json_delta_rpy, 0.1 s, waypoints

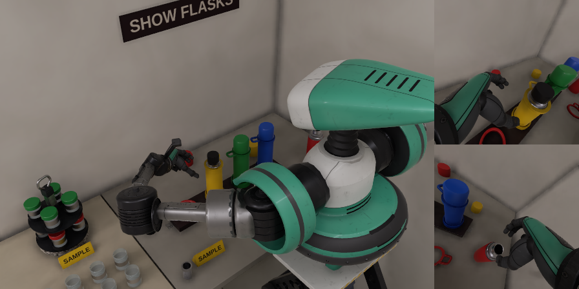R 411 -406 234, 0 1 -100, 99 -14 0, 56, tips 15 12 124, 24 82 125, 6 82 125, -10 40 67, -22 40 59. L 540 76 171, -24 -66 -71, -94 34 0, 80, tips 15 1 124, 24 -94 126, 6 -94 126, -10 -40 66, -22 -39 59. Base. Camera -445 666 1116, 65 -47 -60, -60 -80 -3

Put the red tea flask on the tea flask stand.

{"right": {"position": {"x": -1.7, "y": -10.1, "z": -7.3}, "rotation": {"roll": -0.1, "pitch": 0.1, "yaw": -0.1}, "grip": 0.57, "thumb": {"thumb_x": 0.1, "thumb_y": -0.1, "thumb_z": 0.0}, "index": {"index_x": 0.0, "index_y": -0.2, "index_z": 0.0}, "middle": {"middle_x": 0.0, "middle_y": -0.2, "middle_z": 0.0}, "ring": {"ring_x": -0.1, "ring_y": 0.8, "ring_z": -0.5}, "little": {"little_x": 0.2, "little_y": -0.1, "little_z": -0.6}}, "left": {"position": {"x": -0.2, "y": 0.7, "z": -0.9}, "rotation": {"roll": 0.0, "pitch": 0.1, "yaw": 0.0}, "grip": 0.84, "thumb": {"thumb_x": -0.3, "thumb_y": -0.8, "thumb_z": 0.8}, "index": {"index_x": 0.0, "index_y": -0.2, "index_z": 0.0}, "middle": {"middle_x": -0.1, "middle_y": -0.2, "middle_z": -0.1}, "ring": {"ring_x": 0.0, "ring_y": -0.1, "ring_z": 0.0}, "little": {"little_x": 0.4, "little_y": 0.0, "little_z": -1.6}}, "base": {"forward": 0.0, "left": 0.1, "turn_left": 0.0}}
